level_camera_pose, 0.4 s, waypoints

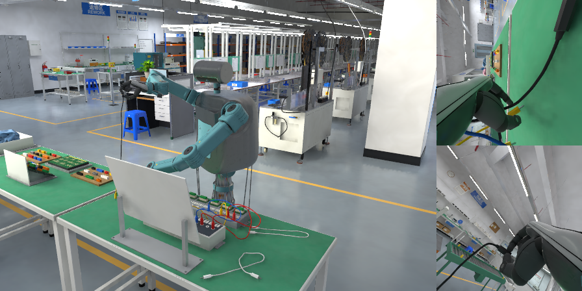R -488 262 1761, -74 58 -34, -52 -82 -25, 1, tips 18 35 107, 19 56 108, 6 45 63. L -503 800 1756, -56 74 -37, 60 6 -80, 14, tips 15 -26 124, 15 -67 126, 6 -44 74. Base. Camera 832, 0 28 96, 100 -1 0
R378565690426558466448418475001t500500500i500500500m500500500 L374700689444574463560506420014t500500500i500500500m500500500 B500500500

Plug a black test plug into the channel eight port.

R378565690426558466448418475000t504518490i504482486 L374701688444574463560506420015
